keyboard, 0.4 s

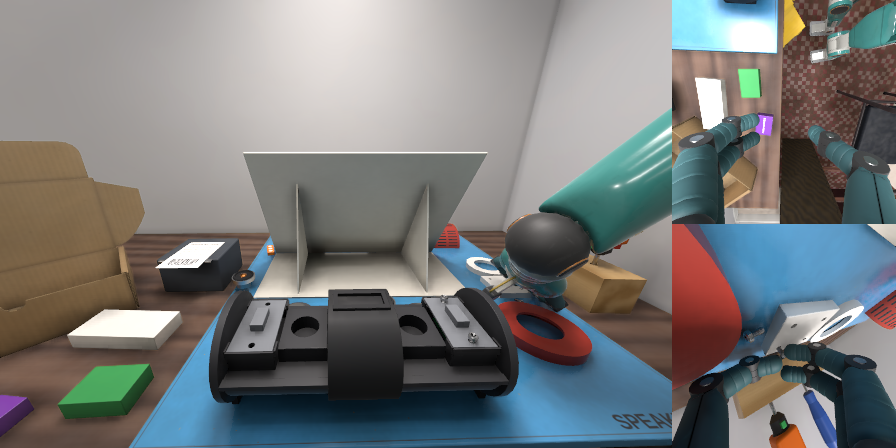R 363 249 380, 53 61 59, -42 -42 81, 0, tips 0 -10 130, 12 8 132, -12 4 130. L -297 99 112, 0 100 0, 1 0 -100, 53, tips 0 36 146, 12 -35 146, -12 -34 147. Base. Head -9 19. Camera 1083, 0 32 95, 100 0 0

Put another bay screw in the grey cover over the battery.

R> d2 r8 w2 z14 thumb 0 -4 0 index 0 7 0 middle 0 10 1
